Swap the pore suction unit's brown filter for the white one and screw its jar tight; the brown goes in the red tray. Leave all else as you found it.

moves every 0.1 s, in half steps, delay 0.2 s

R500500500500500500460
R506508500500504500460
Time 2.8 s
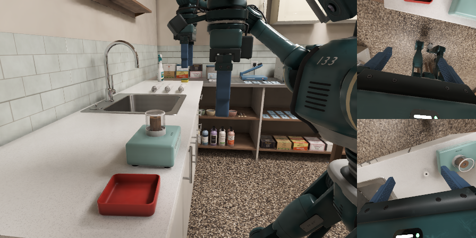C516 R508513451500600500482500402110e569470493 L520524354499600500518500598110e560467291

R514518496498508499460
R526536494498514496460
R538552493500520494465
R543562492498526493500
R546562489497526495500e515508523
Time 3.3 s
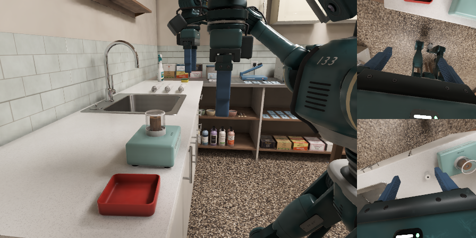C516 R512518450502600499475500403078e570471495 L520524354499600500518500598110e560467291

R537552490497522495500
R528538492498516496500
R514522496500510497500
R506508500
hold
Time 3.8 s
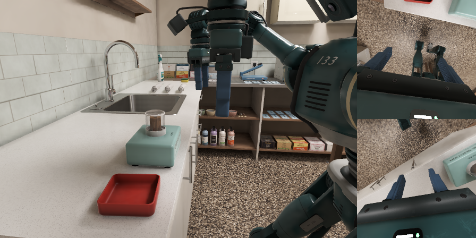C516 R522531448506600497457500410057e573474501 L520524354499600500518500598110e560467290

hold
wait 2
L498498496502498501500
L495496493503494503500
L492494488506492502500
L489492483507488504500e520506483
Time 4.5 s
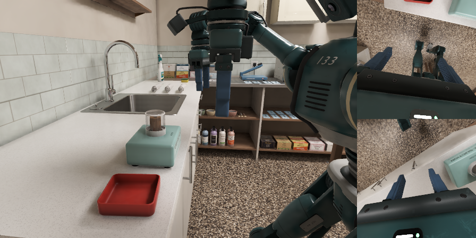C516 R522532448506600497456500410057e573474501 L519524354499600501517499598110e560467290

L487488476510486506500e529508478
L485486471513482506500e532512472
L482486466516480506500e531518466
L478488464519478508500e535524464
L480488462522476508500e538532461
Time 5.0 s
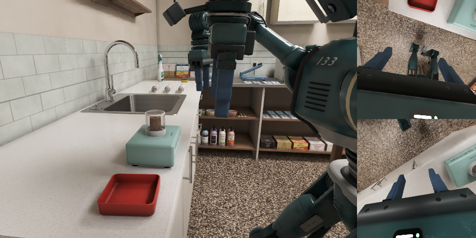C516 R522532448506600497456500410057e573474501 L516521349494599509506491599110e565470285

L480486459525476508500e539538460
L478488461528476508500e536544460
L478492461530474507500e534552460
L477496465532476506500e529560462
L476498469535478506500e525568464
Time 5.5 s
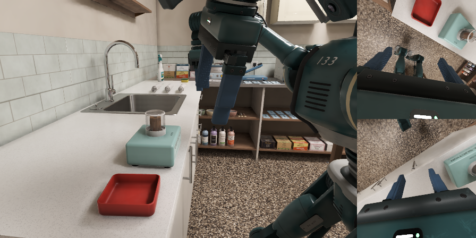C516 R522532448506600497456500410057e573474501 L511518339484595528487470594110e575479274

L472502477537480505500e519572469
L470504485540482505500e510580472
L471506497540486502500e497584479
L470506511540490499500e486584486
L467508527540494499500e475582492
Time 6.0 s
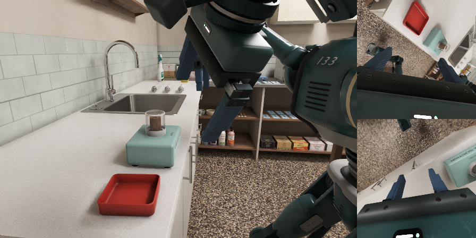C516 R522532448506600497456500410057e573474501 L504518331472580553472440575110e581498265

L467506543540498499500e466582500
L468500557537502500500e450580510
L468494572535506498500e439566519
L471488590533510499500e429550529
L479486600525514498500e428538533
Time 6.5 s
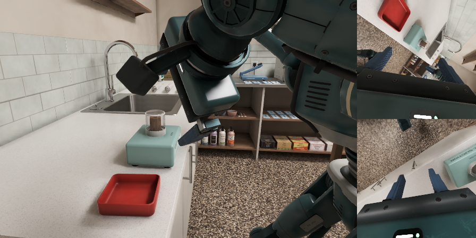C516 R522532448506600497456500410057e573474501 L496519339470556577468418547110e573519264

L485484608520518501500e419528544
L489488609510524503500e415516551
L492502606498530509500e414506558
L494520600484538516500e411490569
L498536592472544521500e411476577
